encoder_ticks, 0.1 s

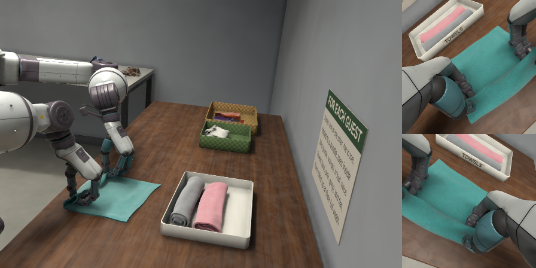R joints 135 52 -104 123 71 -72 80, 650 -134 834, -27 10 -96, 96 -5 -28, 13, tips 22 42 153, 30 75 154, 6 75 154. L joints 119 42 -85 115 70 -79 62, 679 44 835, -29 -1 -96, -93 23 28, 8, tips 22 -43 153, 30 -70 155, 6 -72 154. Torso joints 291. Base. Camera 1093 -1069 1402, -10 94 -33, 99 14 9
3587,2642,862,3448,2861,1227,2957,13,22,42,153,30,75,154,6,75,154,3407,2526,1079,3355,2847,1154,2752,8,22,-43,153,30,-70,155,6,-72,154,291,0,0,2048

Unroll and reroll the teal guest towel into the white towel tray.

3585,2645,857,3479,2779,1220,2998,29,21,33,153,30,83,155,6,82,155,3401,2537,1076,3390,2772,1170,2785,31,22,-33,153,30,-85,155,6,-83,154,291,0,0,2048
